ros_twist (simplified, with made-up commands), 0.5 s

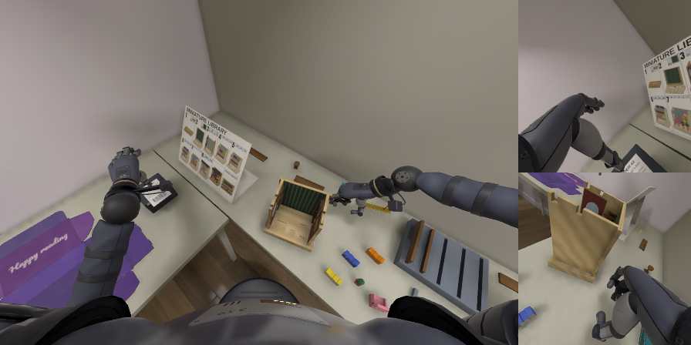R 407 -306 85, -21 4 -98, 50 86 -7, 30, tips 16 16 107, 16 78 108, 6 43 74, -10 41 66, -22 39 60. L 500 397 215, 58 27 -77, -69 -32 -64, 96, tips 15 12 123, 21 -106 124, 4 -106 125, -13 -107 122, -28 -104 102. Base. Head 0 52. Camera 125 0 670, 62 0 -79, 0 -100 0

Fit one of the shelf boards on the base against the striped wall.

right_twist: {linear: {x: 0.075, y: 0.026, z: 0.010}, angular: {x: 0.11, y: 0.06, z: -0.72}}
right_gripper: {position: 0.030}
right_thumb: {thumb_x: 0.000, thumb_y: 0.000, thumb_z: 0.000}
right_index: {index_x: 0.000, index_y: 0.000, index_z: 0.000}
right_middle: {middle_x: 0.000, middle_y: 0.000, middle_z: 0.000}
right_ring: {ring_x: 0.000, ring_y: 0.000, ring_z: 0.000}
right_little: {little_x: 0.000, little_y: 0.000, little_z: 0.000}
left_twist: {linear: {x: 0.000, y: 0.000, z: 0.000}, angular: {x: 0.00, y: 0.00, z: 0.00}}
left_gripper: {position: 0.096}
left_thumb: {thumb_x: 0.000, thumb_y: 0.000, thumb_z: 0.000}
left_index: {index_x: 0.000, index_y: 0.000, index_z: 0.000}
left_middle: {middle_x: 0.000, middle_y: 0.000, middle_z: 0.000}
left_ring: {ring_x: 0.000, ring_y: 0.000, ring_z: 0.000}
left_little: {little_x: 0.000, little_y: 0.000, little_z: 0.000}
cmd_vel: {linear: {x: 0.000, y: 0.000}, angular: {z: 0.000}}
head: {pan: 0.00, tilt: 0.00}
